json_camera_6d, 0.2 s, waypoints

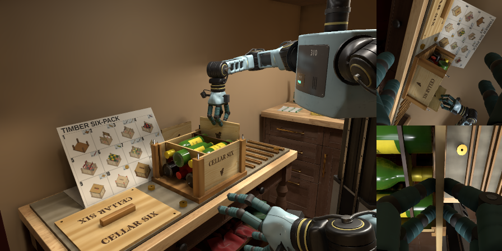R 130 -13 1172, 6 96 28, 68 -24 69, 1, tips 19 -8 130, 19 9 131, -19 8 130, -19 -9 130. L 114 211 593, -62 13 78, -51 -81 -27, 100, tips 19 58 131, 19 -58 131, -19 -58 131, -19 58 131. Base. Camera 533, -3 -96 -27
{"right": {"position": [0.130, -0.013, 1.172], "rotation": [-0.729, -0.153, 0.667, 0.682, -0.242, 0.690], "gripper": 0.001, "thumb": [0.019, -0.008, 0.130], "index": [0.019, 0.009, 0.131], "middle": [-0.019, 0.008, 0.130], "ring": [-0.019, -0.009, 0.130]}, "left": {"position": [0.114, 0.211, 0.593], "rotation": [-0.599, 0.565, -0.567, -0.512, -0.815, -0.272], "gripper": 0.100, "thumb": [0.019, 0.058, 0.131], "index": [0.019, -0.058, 0.131], "middle": [-0.019, -0.058, 0.131], "ring": [-0.019, 0.058, 0.131]}, "base": [0.000, 0.000, 0.000]}

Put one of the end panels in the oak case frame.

{"right": {"position": [0.132, 0.034, 1.184], "rotation": [-0.730, -0.155, 0.665, 0.681, -0.240, 0.692], "gripper": 0.000, "thumb": [0.019, 0.016, 0.115], "index": [0.019, -0.027, 0.104], "middle": [-0.019, -0.028, 0.104], "ring": [-0.019, 0.026, 0.104]}, "left": {"position": [0.114, 0.211, 0.593], "rotation": [-0.599, 0.567, -0.566, -0.512, -0.814, -0.273], "gripper": 0.100, "thumb": [0.019, 0.058, 0.131], "index": [0.019, -0.058, 0.131], "middle": [-0.019, -0.058, 0.131], "ring": [-0.019, 0.058, 0.131]}, "base": [0.000, 0.000, 0.000]}
